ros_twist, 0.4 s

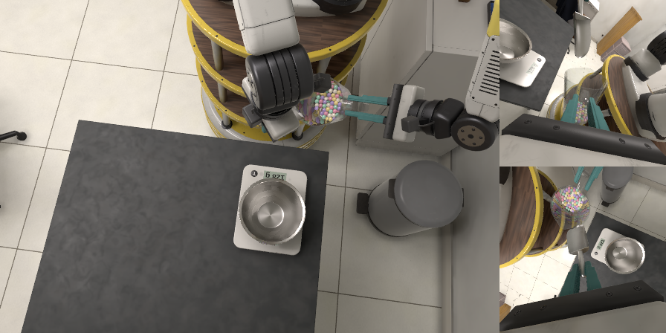R 511 6 1027, -16 -5 -99, 78 61 -15, 15. L 408 199 933, -32 -72 -61, -90 2 44, 22. Camera 807 10 1745, -27 -3 -96, -13 99 1

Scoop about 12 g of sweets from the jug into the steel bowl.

right_twist: {linear: {x: -0.070, y: 0.072, z: -0.029}, angular: {x: -0.35, y: -0.34, z: 0.00}}
right_gripper: {position: 0.001}
left_twist: {linear: {x: 0.000, y: 0.000, z: 0.000}, angular: {x: 0.00, y: 0.00, z: 0.00}}
left_gripper: {position: 0.000}
